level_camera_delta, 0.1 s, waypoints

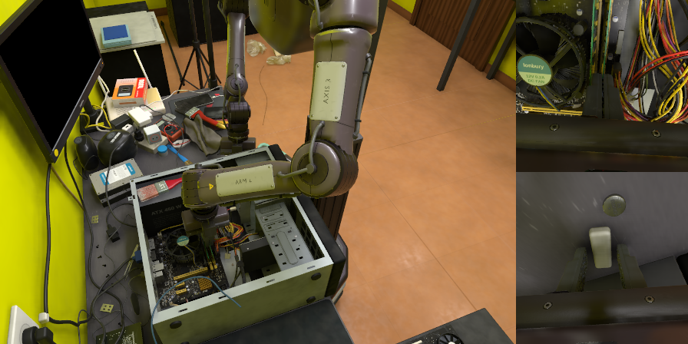R -66 883 851, -1 93 -37, 100 -1 -5, 34. L -136 846 563, -2 100 -2, 94 3 34, 0. Base. Camera 901, 0 72 70, 100 0 0

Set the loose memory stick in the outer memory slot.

R501500500 L501500500501500500508 B499500500
